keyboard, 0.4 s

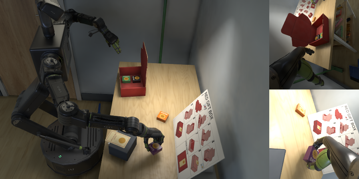R 122 1038 720, 21 94 -26, 82 -3 57, 53, tips 15 8 124, 24 76 126, 6 76 125, -10 42 56, -22 42 51. L -136 969 1532, 27 94 19, -65 3 76, 96, tips 15 12 123, 24 -106 124, 7 -106 125, -10 -40 66, -21 -39 60. Base. Camera 1888, 1 67 74, 100 -2 0

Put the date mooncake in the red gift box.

R> r49 s1 x15
